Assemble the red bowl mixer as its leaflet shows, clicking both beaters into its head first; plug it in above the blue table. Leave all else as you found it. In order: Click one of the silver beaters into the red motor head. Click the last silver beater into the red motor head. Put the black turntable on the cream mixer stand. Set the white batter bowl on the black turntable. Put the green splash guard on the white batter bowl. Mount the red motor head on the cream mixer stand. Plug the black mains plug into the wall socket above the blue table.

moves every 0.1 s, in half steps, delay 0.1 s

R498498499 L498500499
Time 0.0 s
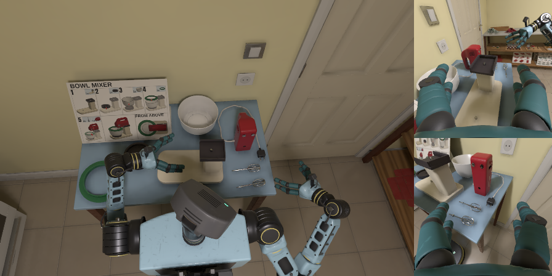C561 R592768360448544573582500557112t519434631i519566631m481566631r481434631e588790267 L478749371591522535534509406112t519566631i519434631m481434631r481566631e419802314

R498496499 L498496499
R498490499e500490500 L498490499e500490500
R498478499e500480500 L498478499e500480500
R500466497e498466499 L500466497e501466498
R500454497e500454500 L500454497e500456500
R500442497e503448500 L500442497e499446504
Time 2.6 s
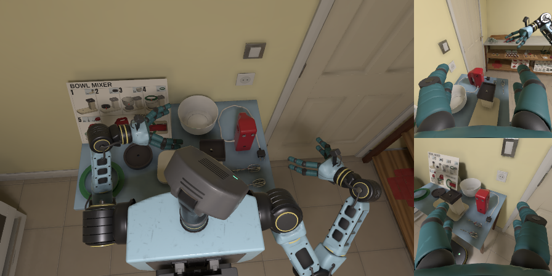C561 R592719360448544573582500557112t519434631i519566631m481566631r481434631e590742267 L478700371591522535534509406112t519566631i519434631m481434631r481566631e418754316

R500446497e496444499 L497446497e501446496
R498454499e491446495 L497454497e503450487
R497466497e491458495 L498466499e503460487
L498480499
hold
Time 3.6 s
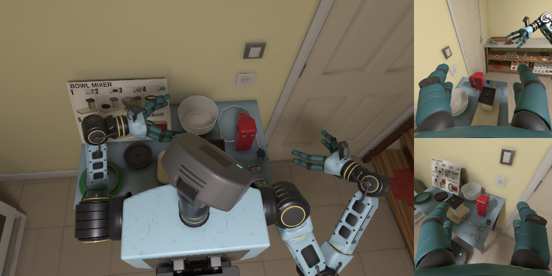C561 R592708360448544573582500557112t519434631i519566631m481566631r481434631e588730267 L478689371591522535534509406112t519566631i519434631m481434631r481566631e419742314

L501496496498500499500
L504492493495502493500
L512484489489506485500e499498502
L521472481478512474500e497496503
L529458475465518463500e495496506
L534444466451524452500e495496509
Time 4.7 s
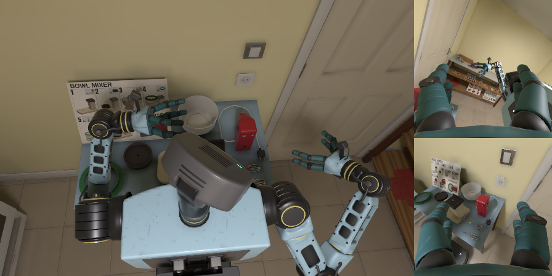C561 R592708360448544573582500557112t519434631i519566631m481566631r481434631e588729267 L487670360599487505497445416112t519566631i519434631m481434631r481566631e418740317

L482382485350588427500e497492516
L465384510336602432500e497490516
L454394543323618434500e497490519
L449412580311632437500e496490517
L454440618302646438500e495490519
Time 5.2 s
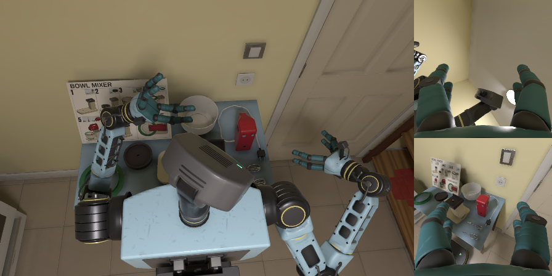C561 R592708360448544573582500557112t519434631i519566631m481566631r481434631e588729267 L482646360576436489440424526112t519566631i519434631m481434631r481566631e416738321

L466474654296656435500e495488519
L487518679293662430500
L514566693287664425500
L544614692284660420500
L574658678279648416500
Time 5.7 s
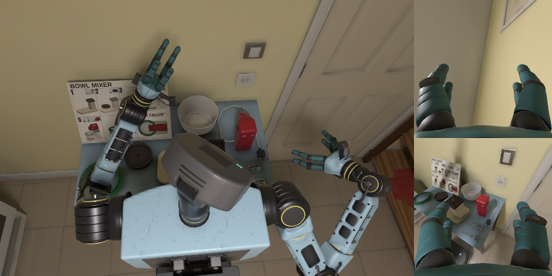C561 R592708360448544573582500557112t519434631i519566631m481566631r481434631e588730267 L478645393551420533519548586112t519566631i519434631m481434631r481566631e415735325

L598696651276630419500e494478529
L612722616276606426500e495470537
L612740577277578440500e496462546
L596744543282548459500e499452554
L568740515291518480500e501442561
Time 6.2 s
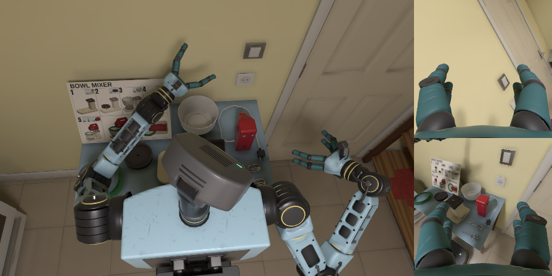C561 R592708360448544573582500557112t519434631i519566631m481566631r481434631e588730267 L499686422569481570570543443112t519566631i519434631m481434631r481566631e414730332

L529722493305490500500e503434565
L487698479324466518500e506428565
L449664468347448531500e506424562
L420628462370436541500e507424555
L399596458391428547500e509426549
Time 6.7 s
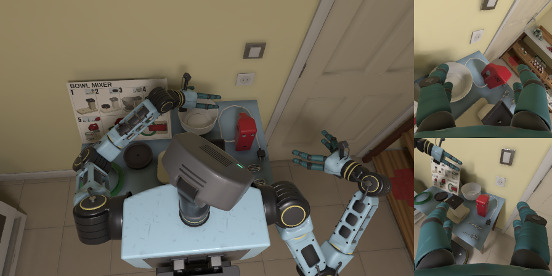C561 R592708360448544573582500557112t519434631i519566631m481566631r481434631e588730267 L502729420560564548579464450112t519566631i519434631m481434631r481566631e415719343

L391564459410424550500e510430542
L391540462428426549500e512438536
L397518464443432547500e511444530
L410504467456440541500e509452523
L426496473468450536500e510462519
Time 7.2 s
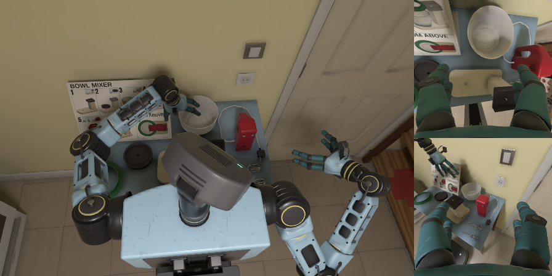C561 R592708360448544573582500557112t519434631i519566631m481566631r481434631e588730267 L480742412516597521597481513112t519566631i519434631m481434631r481566631e416706350

L443492478477460528500e508470515
L460492485486474520500
L479494491493486512500
hold
hold
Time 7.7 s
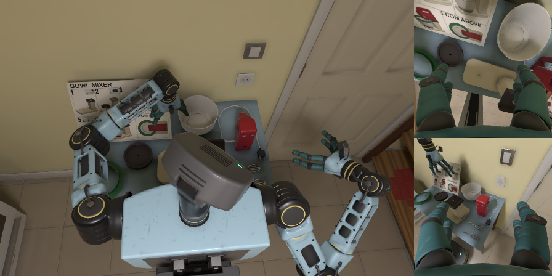C561 R592708360448544573582500557112t519434631i519566631m481566631r481434631e588730267 L470741409497600509593500536112t519566631i519434631m481434631r481566631e416701353

hold
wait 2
L495498496
hold
L497498495
hold
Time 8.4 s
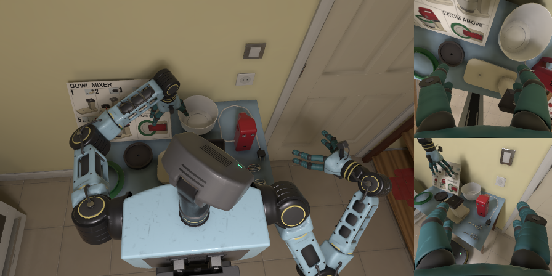C561 R592708360448544573582500557112t519434631i519566631m481566631r481434631e588730267 L470741409496600509593500536112t519566631i519434631m481434631r481566631e417700353

hold
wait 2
R490494502502498504500
R478488511505494512500
R461476522508490525500e510502513
R442464535511484540500e516502521
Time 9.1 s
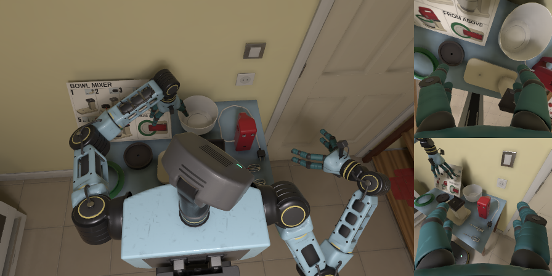C561 R590707361445541573581503559112t519434631i519566631m481566631r481434631e589730268 L470741408496600509593500536112t519566631i519434631m481434631r481566631e416700353

R425448544512478554500e521502528
R411434548509472570500e526506537
R400420549504468586500e528506544
R397410549495464600500e530506551
R401406551481460614500e532504558
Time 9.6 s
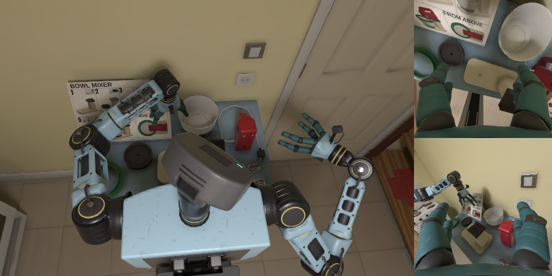C561 R574695371423508563562530572112t519434631i519566631m481566631r481434631e593730273 L470741409496600509593500536112t519566631i519434631m481434631r481566631e417700353

R410410558465456624500e533502564
R421426570441454631500e533498566
R427454588419452633500e534494569
R429498608393452629500e534488569 L497500497
R418548624374458614500e538480573
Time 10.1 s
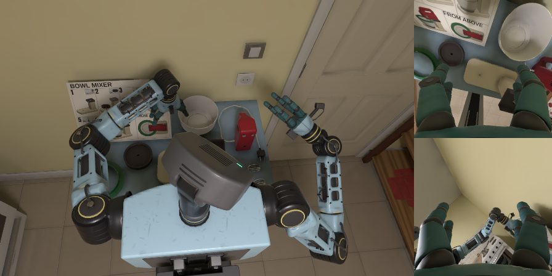C561 R557678384423454545489578561112t519434631i519566631m481566631r481434631e601730286 L470741409496599509593500536112t519566631i519434631m481434631r481566631e416700353

R391582625379478574500e549464582
R371602612397504518500e560442594
R377622593409520472500
R411642579409522456500e550426596
R447656568403516464500e529444587
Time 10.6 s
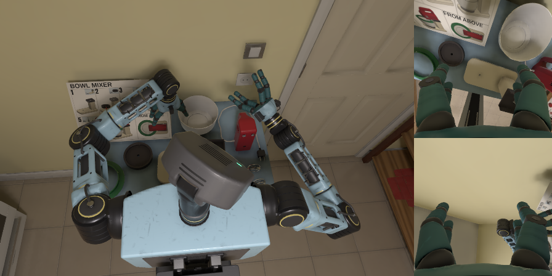C561 R536694409435471570456590497112t519434631i519566631m481566631r481434631e610723303 L470741409496599509593500536112t519566631i519434631m481434631r481566631e416700353

R462666546395506476500e510464579
R460666514392494480500e501474574
R452662483392482480500e494478573
R448650462395474473500e481488580
R449630452403468464500
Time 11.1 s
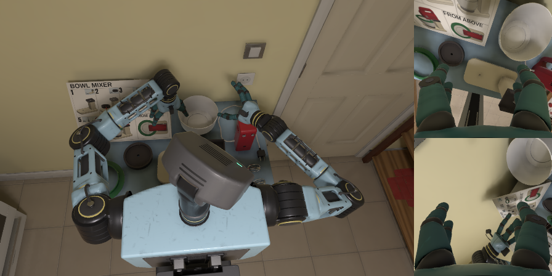C561 R527731416435538566471568433112t519434631i519566631m481566631r481434631e612716321 L470741409496599509593500536112t519566631i519434631m481434631r481566631e416700353

R449604445414464457500
R456576440426460454500
R464552434437458453500e445494592
R475532436446458455500e447486586
R486516439455460457500e451480579
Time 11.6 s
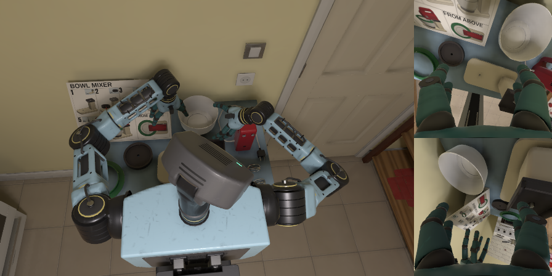C561 R519748405440577524503532405112t519434631i519566631m481566631r481434631e605717335 L470741409496600509593500536112t519566631i519434631m481434631r481566631e416700353

R495502446462462461500e455478567
R501494454470468467500e461478556
R505492465476474472500
R505492475483482480500
R503494484
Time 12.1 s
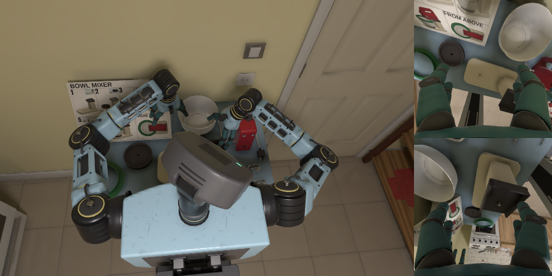C561 R519749395458590492529505405112t519434631i519566631m481566631r481434631e598713347 L470741409496600509593500536112t519566631i519434631m481434631r481566631e416700353

R502496491495494493500
hold
hold
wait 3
R498498496
R497498495
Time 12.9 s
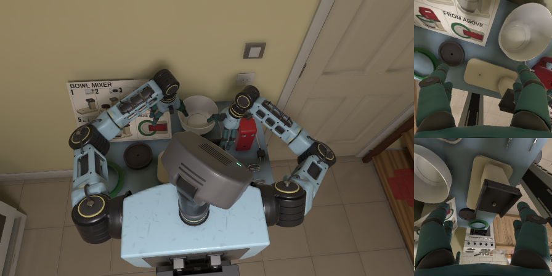C561 R519749394462592488533501406112t519434631i519566631m481566631r481434631e596712350 L470741409496600509593500536112t519566631i519434631m481434631r481566631e416700353

hold
hold
hold
hold
B500495497
B500484492
